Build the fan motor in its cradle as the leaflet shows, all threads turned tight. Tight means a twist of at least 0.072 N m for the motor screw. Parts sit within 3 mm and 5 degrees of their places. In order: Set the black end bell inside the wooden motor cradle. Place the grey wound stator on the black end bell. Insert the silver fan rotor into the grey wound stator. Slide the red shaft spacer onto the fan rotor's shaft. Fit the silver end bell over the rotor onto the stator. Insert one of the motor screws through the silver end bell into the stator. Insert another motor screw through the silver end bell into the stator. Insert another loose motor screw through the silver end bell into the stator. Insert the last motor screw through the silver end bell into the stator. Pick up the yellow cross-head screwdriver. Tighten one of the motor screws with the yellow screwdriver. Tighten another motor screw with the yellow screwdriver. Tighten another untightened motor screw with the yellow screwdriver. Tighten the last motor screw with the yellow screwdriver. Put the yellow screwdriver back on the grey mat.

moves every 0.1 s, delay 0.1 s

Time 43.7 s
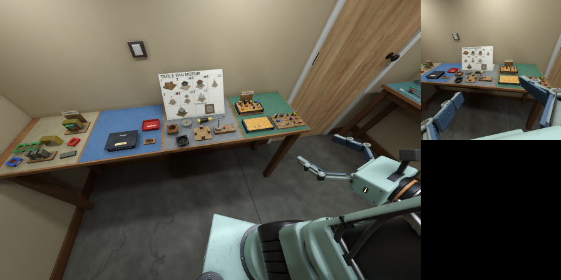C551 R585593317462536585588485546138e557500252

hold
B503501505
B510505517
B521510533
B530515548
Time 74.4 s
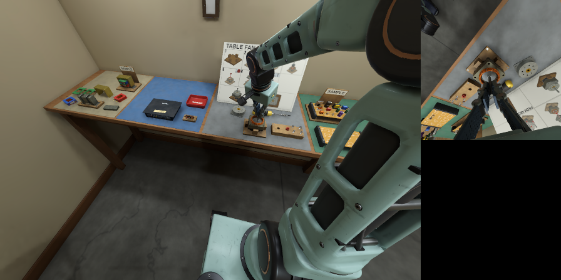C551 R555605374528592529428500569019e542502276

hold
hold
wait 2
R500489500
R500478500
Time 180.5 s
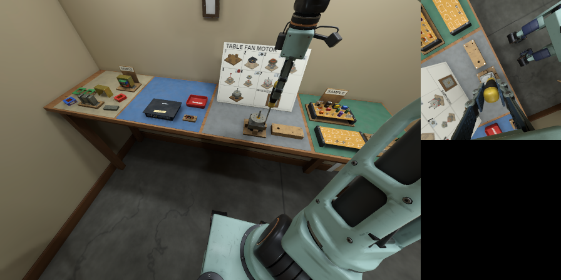C551 R561571365504600501477502403031e561505277

R500499500500446500500
R500500500500447500500e512503498
R500501500500450500500
R500502500500468500500
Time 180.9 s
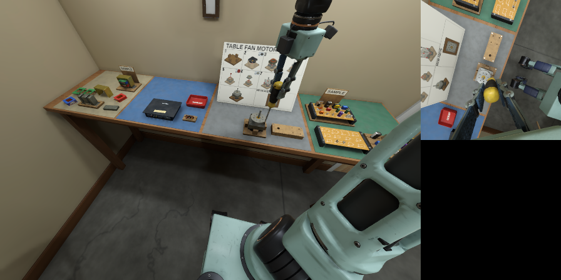C551 R561571365503600503554501416031e565506276

R500502500
R500503499
R500504500500504500500
R500503501500523500500
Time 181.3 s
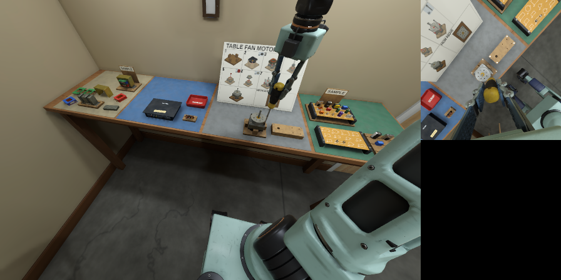C551 R561572365502600503568501427031e566506275

R500503501500543500500
R500503500500554500500
R500502500501556500500
R500502500500555500500
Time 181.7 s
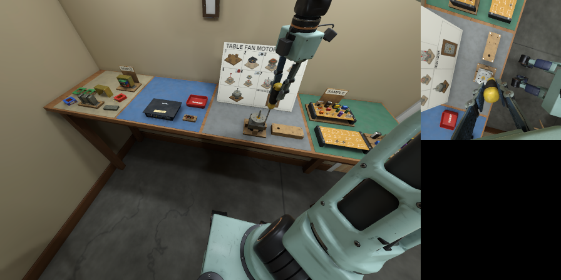C551 R561572365503600502513502401031e561505276

R500502501500556500500
R500502501500557500500
R500502500501556500500
R500502500501556500500e497499502
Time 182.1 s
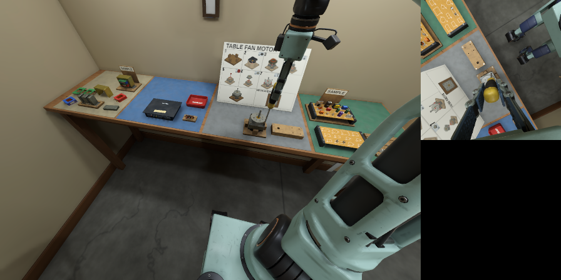C551 R561572365503600500436502423031e558504278

R500502501501556500500
R500502501500555500500
R500502501500556500500
R500502500501556499500
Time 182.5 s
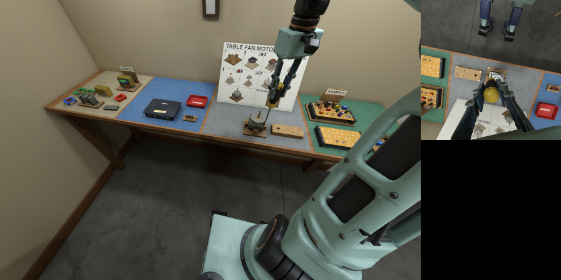C551 R561572365502600498400502495031e557505279

R500502500501557500500
R501502500501556500500
R501502501500556500500
R500502501500556499500
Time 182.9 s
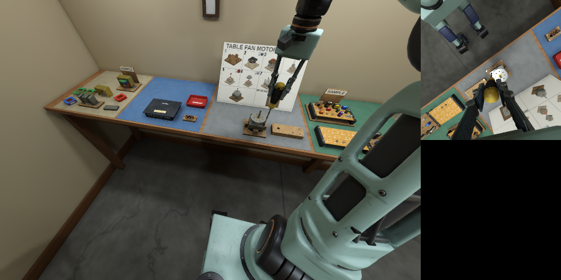C551 R561572365499600499429500570031e554504279

R500502501500556499500
R500502500501556500500
R501502500501556500500
R500502500500556500500
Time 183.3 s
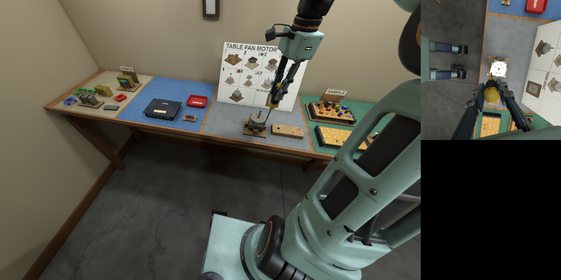C551 R561572365498600500504500600031e552503278

R500502501500556500500e498499498
R500502500500556500500
R500502500500552500500
R500502500500533500500
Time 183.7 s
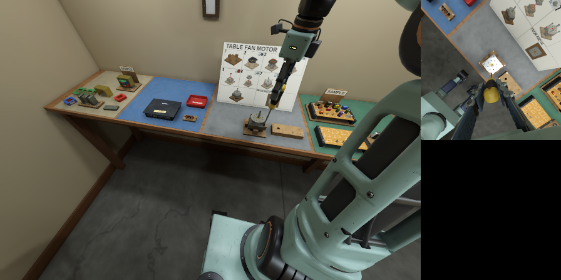C551 R561572365499600502576500565031e550503277

R500502500500512500500
R501502500500503500500
hold
R500502501
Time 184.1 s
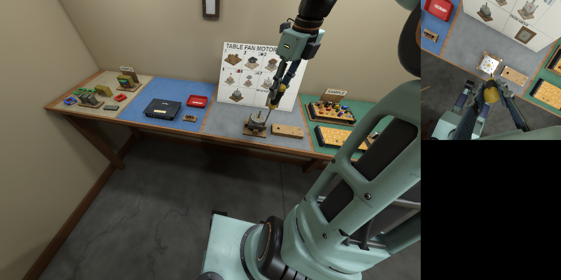C551 R561572365499600503587500549031e550503276

R500501501500499500500
R500499500500493499500
R500496500500485499500
R500495500500469500500
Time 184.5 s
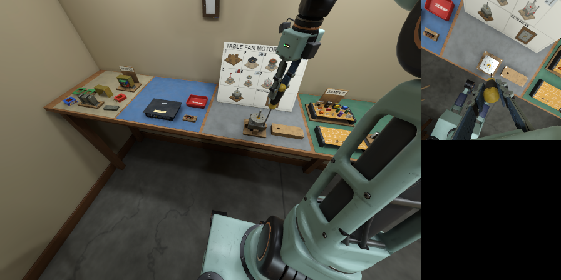C551 R561572365499600502583499556031e550503276

R500497500499454500500
R500499500499447500500
R500500500500447500500
R501500500500447500500
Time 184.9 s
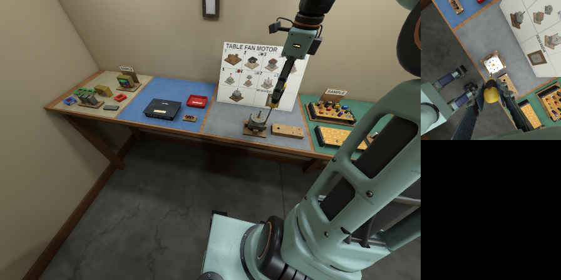C551 R561571365499600501530500595031e552503278

R500500500499446500500e508502502
R500500500499447499500
R500500500500446500500
R499500500500446500500
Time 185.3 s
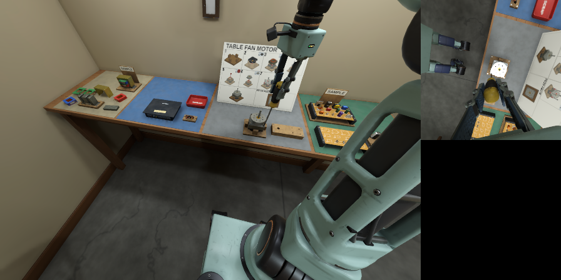C551 R561571365500600499452501588031e554504279

R500500500499446500500
R500500500499447500500
R501500500500447500500
R501499499500446500500
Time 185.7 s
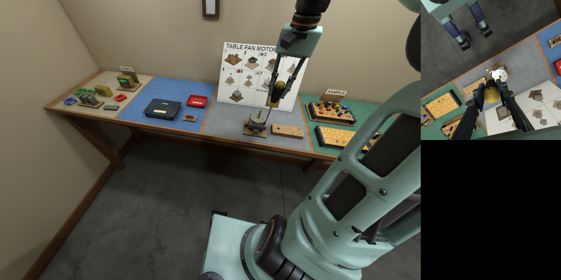C551 R561571365501600498404502527031e556504279

R500499500500446499500e507501498
R499500501499447499500
R500500500499446500500
R500500500499446500500
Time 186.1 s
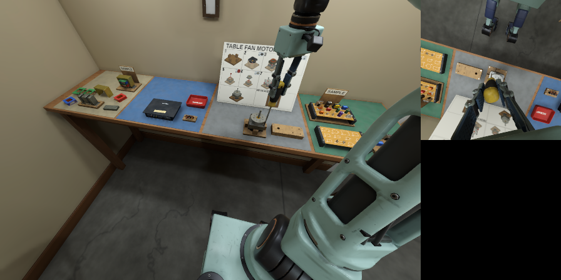C551 R561571365504600499414503449031e558505278

R501500499500446500500
R500500500500446500500
R500500500500446500500
R500500500499446500500
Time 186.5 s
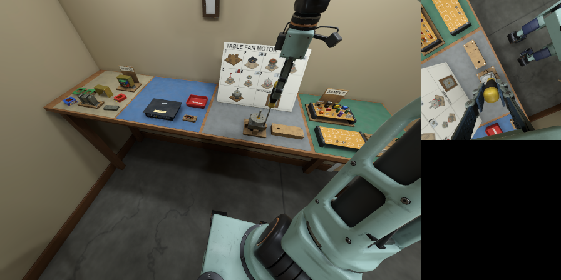C551 R561571365504600501477502403031e560505277

R500500500499446500500e512502498
R500500500500446500500
R501500500500450500500
R500501500500469500500
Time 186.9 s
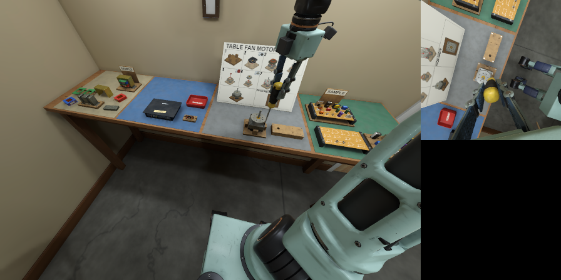C551 R561571365503600503554501416031e565506276

R500502500500488500500
R499504500
R499504500500504500500
R500503501500523500500
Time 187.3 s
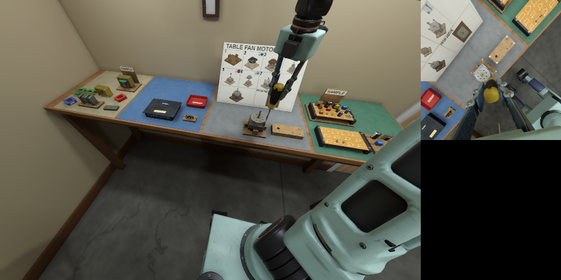C551 R561572365502600503569501427031e565506276

R501503501500542500500
R500503501500551500500
R500502500501553500500
R500502500501554500500
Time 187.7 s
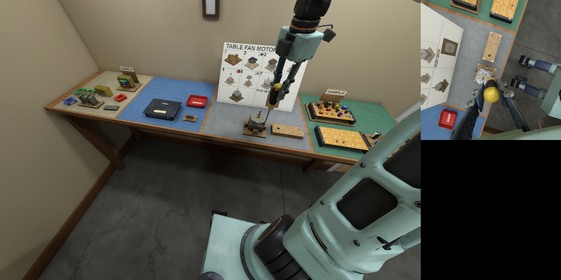C551 R561573365503600502515501401031e561505277

R500502500501554500500
R500502501500553500500e496501503
R500502501501553500500
R501502501501554500500
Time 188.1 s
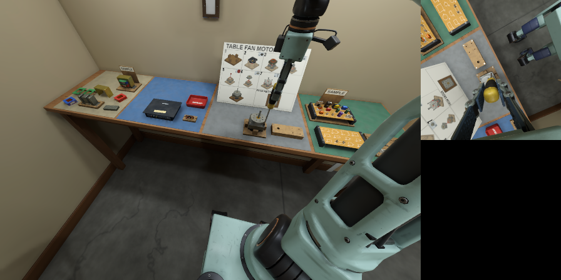C551 R561572365504600500441502419031e559505278

R500502500501554500500
R500502501501554500500
R500502501501553500500
R500502501500553500500
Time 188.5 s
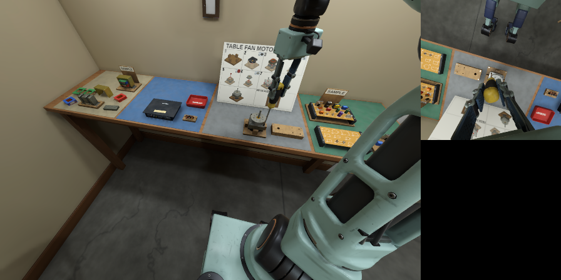C551 R561572365502600499401502486031e556504279

R500502501500553500500
R500502500501553499500
R500502500501554500500e498499498
R501502500501554500500
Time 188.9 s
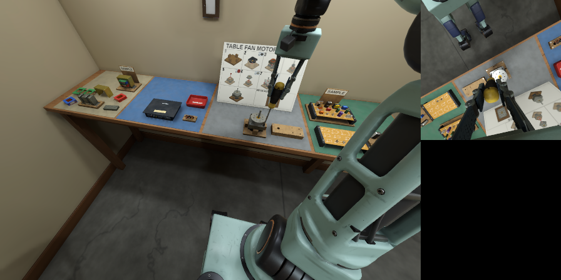C551 R561572365500600498420501560031e555504279

R501502501500554500500
R500502501500554500500
R500502500500553500500
R500502500501554500500
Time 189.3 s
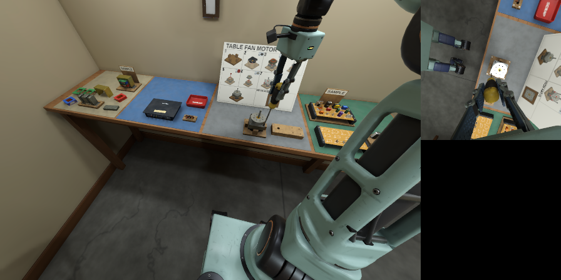C551 R561572365499600499486500599031e553504278

R501502500501555500500
R500502501500555500500
R500502501500552500500
R501502500500533500500
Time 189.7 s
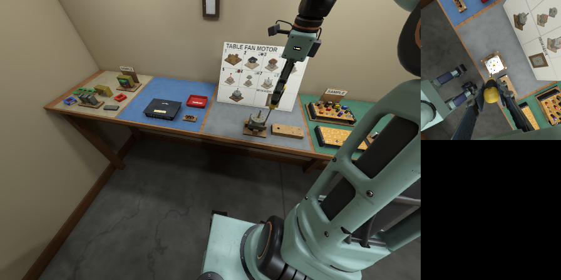C551 R561572365498600501560500580031e550503278

R501502500
hold
hold
R500499500500496499500
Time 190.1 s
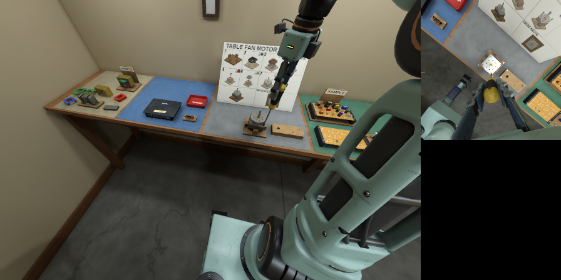C551 R561572365498600502573500568031e550503277

R500496500500486499500
R501495500500470499500
R501496500500456500500
R500498500500449500500
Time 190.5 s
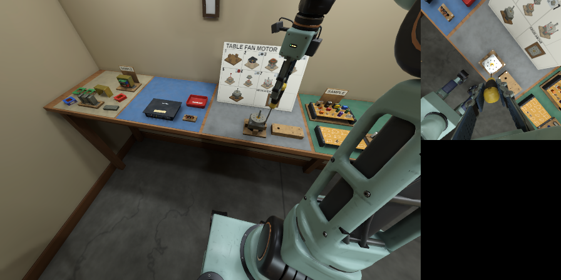C551 R561571365499600501548499588031e551503278

R500499500499448500500e508502502
R500498500499448500500
R501498500499448500500
R500498500500448500500
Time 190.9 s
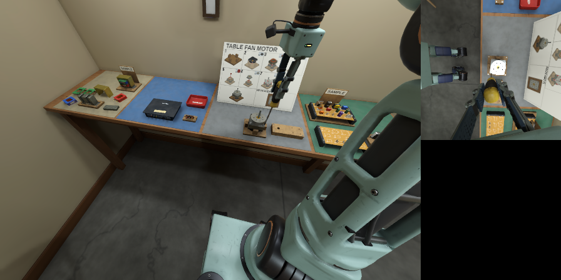C551 R561570365499600499473501596031e553504279

R499499500500447500500
R500499499499447500500
R500499499499448500500
R500498500500448500500
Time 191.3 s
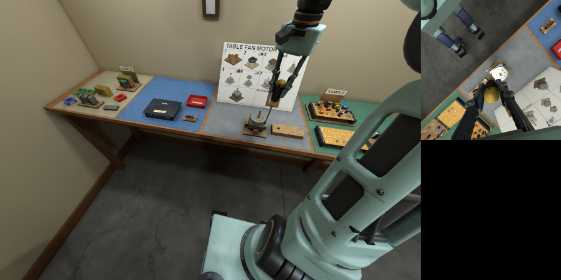C551 R561570365501600498412502548031e555504279

R500498500500448500500
R500498500500447499500e507501498
R501499500500448499500
R501499500499448500500
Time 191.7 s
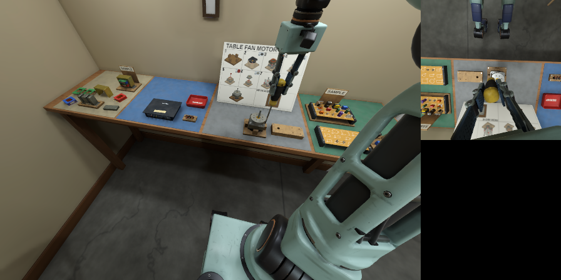C551 R561569365503600499404503472031e557504278

R499499500499448500500
R500499501500447500500
R500498500500447500500
R500498500499448500500
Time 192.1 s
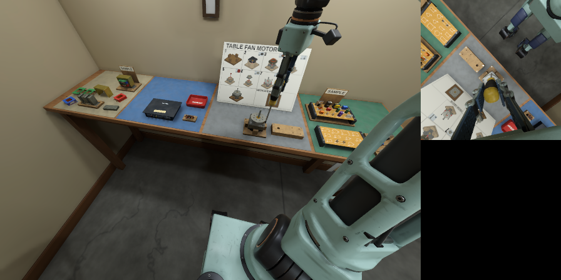C551 R561569365504600501452503412031e559504277

R500497500499451500500
R498493500500462500500
R496489501500474500500
R491491502500480500500e504501502
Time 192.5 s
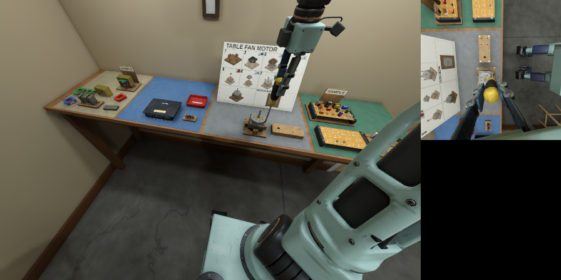C551 R560566365503600502514502401031e561505277

R487497504500482500500e504502504
R486500504500482500500e503502504
R484500504500481500500
R484500504500482500500
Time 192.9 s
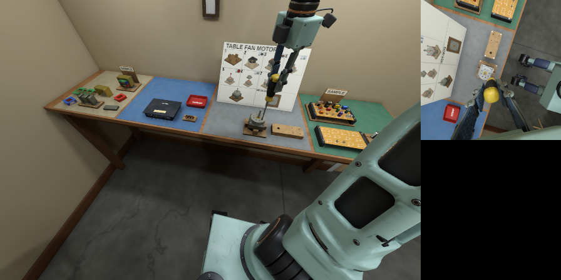C551 R555565367503600502541501409031e562506279

R485500504500482500500
R486501504500482500500
R487502503500483500500
R491505502500489500500
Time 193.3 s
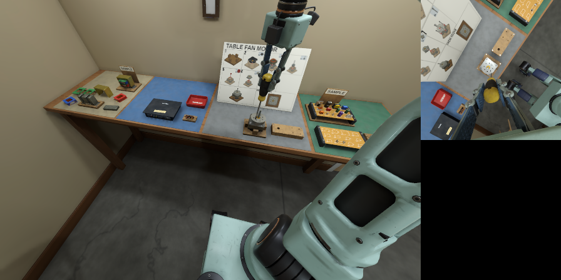C551 R548565368503600503564501423031e562507281

R495507501
R499508501
R500506500
R501504500500500500500
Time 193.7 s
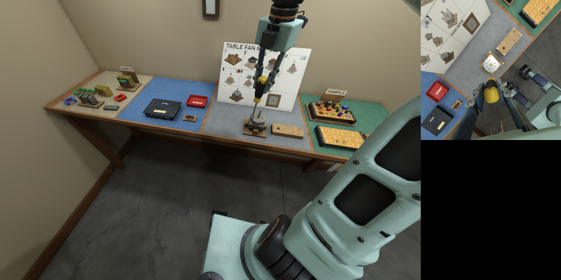C551 R546568369503600503569500427031e563507281

R500503500
R500502500
R500501500
hold
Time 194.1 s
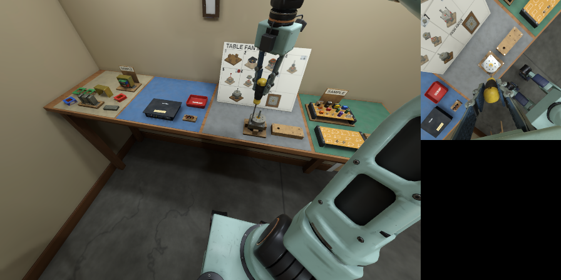C551 R546570369503600503569501427031e563507281

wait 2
R500502500500500501500
R500504500
R500505500
R500505500500503500500
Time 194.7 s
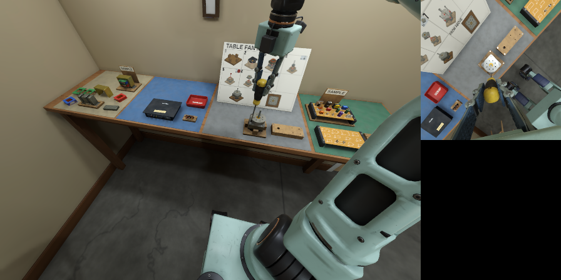C551 R546571369502600503569501427031e563507281

R500503500500523500500
R500503500500544500500
R500503500500554500500
R500502500500555500500
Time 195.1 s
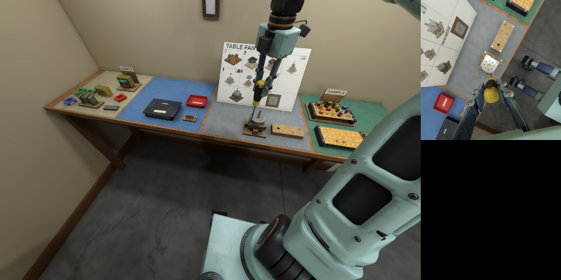C551 R546571369502600503532502405031e560506281

R500502501500556500500
R500502500500555500500
R500502500501555500500e495500501
R500502500501556500500
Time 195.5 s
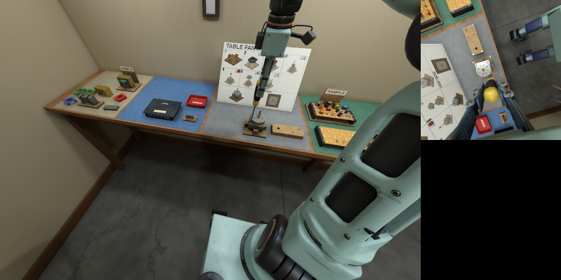C551 R547571369502600501453502412031e556505281

R500502501500556500500
R500502501500555500500
R500502501500556499500
R500502500500556499500
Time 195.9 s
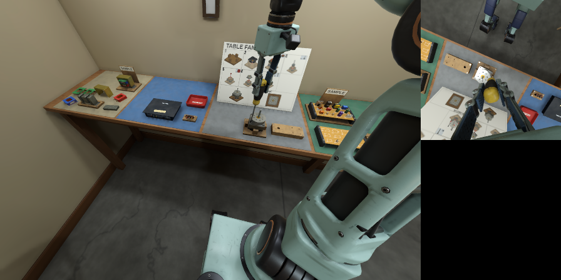C551 R546571369502600499403501475031e554505283

R501502500501556499500
R501502500501555500500
R501502501500556500500
R500502501500556499500
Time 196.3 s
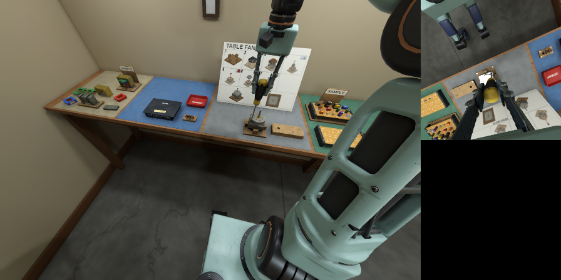C551 R546571369500600499416500554031e551505282

R500502500500556499500
R500502500500556499500
R501502500500556500500
R500502500500556500500
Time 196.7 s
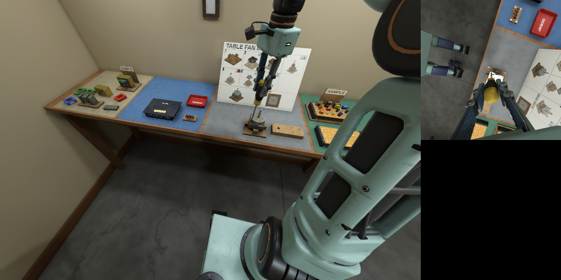C551 R546571369499600500483500599031e549504281

R500502500500555500500e498498498
R500502501500555500500
R500502500500556500500
R500502500500552500500
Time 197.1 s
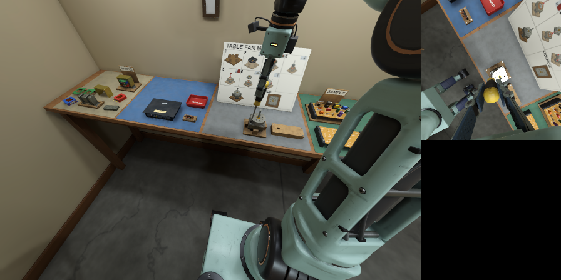C551 R546572369498600502561500579031e547504280

R500502500500532499500
R500502501500512500500
hold
hold
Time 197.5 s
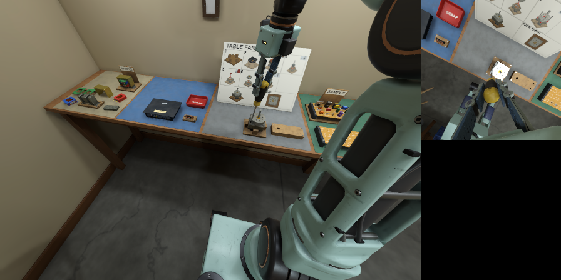C551 R546572369499600502587500549031e546503280

R500499500500493499500
R500496500500483499500
R500495500500468499500
R500497500500454500500
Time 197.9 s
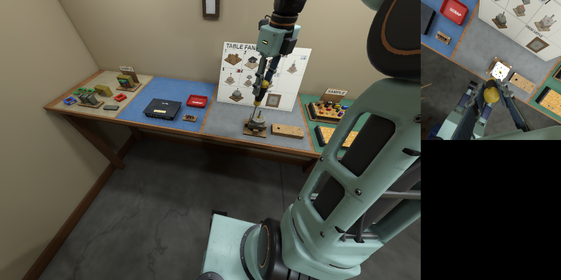C551 R547571369499600502577499564031e547504280

R499500500499448500500
R500500500499447500500
R500500500500446500500
R500500500500446500500
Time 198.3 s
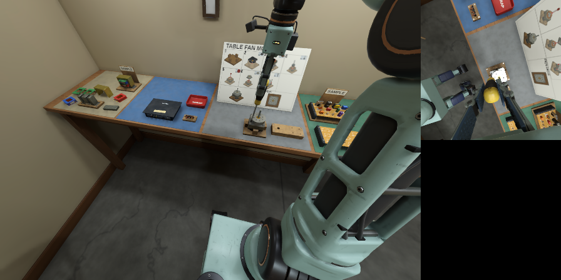C551 R546570369499600500511500599031e548504281

R500500500500447500500e508501502
R500500500500447500500
R501499500500447499500
R500500500500446499500
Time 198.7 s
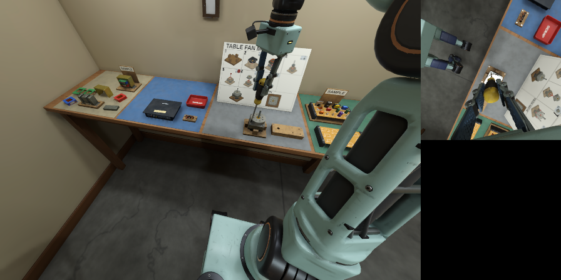C551 R546571369500600499436500577031e551505282

R500500500499446499500
R500500499499446500500
R500500500500447500500
R500500500500447500500
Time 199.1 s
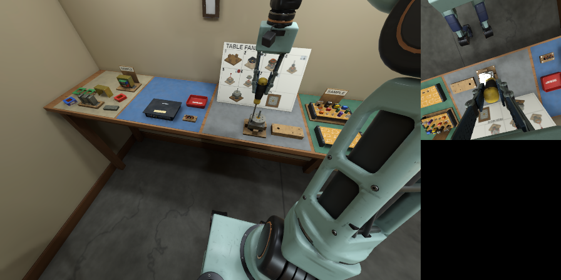C551 R547571369502600499400502507031e553505282

R500499500500446500500e508501499
R500500500500446500500
R501500500500447500500
R500500500500446499500
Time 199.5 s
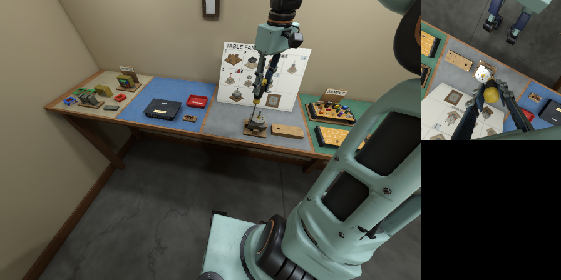C551 R546571369502600501426502433031e555505281

R500500500500445499500
R500500500500446500500
R500500500500446500500e511503500
R500500500500446500500
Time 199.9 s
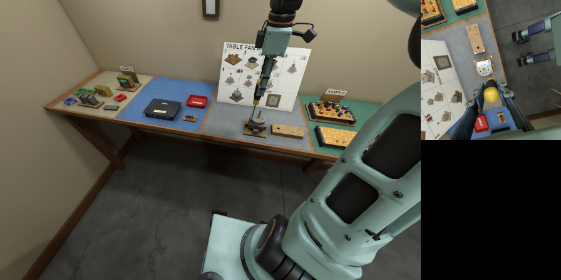C551 R546570369502600502497502400031e559506281

R500499500500447499500
R500499500500450500500
R500501500500469500500
R500503500500488500500
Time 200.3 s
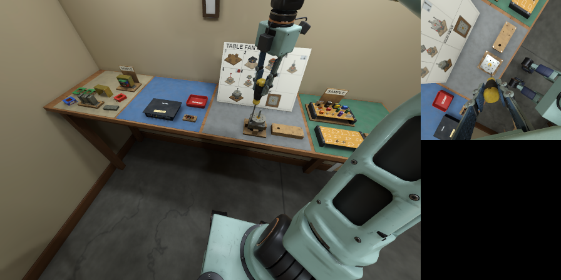C551 R546570369501600503566502425031e563507281

R499504500
R500504500500504500500
R500503501500523500500
R500503501500544500500
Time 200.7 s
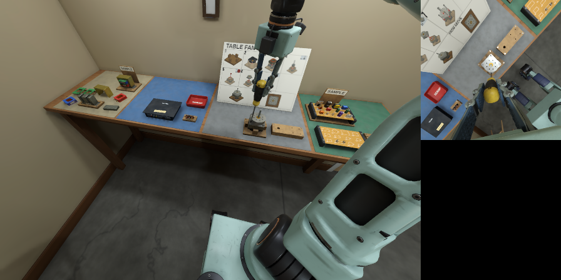C551 R546571369501600503564501423031e562507281

R500503500500554500500
R500502500501556500500
R500502500501555500500
R500502501500556500500
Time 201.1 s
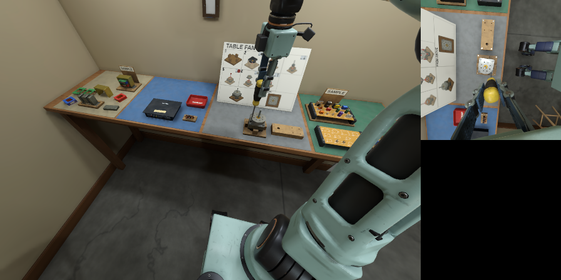C551 R546571369502600502492502400031e557505281

R501502501500557500500
R501502501501557500500e496499501
R500502500501556500500
R501502501501556500500
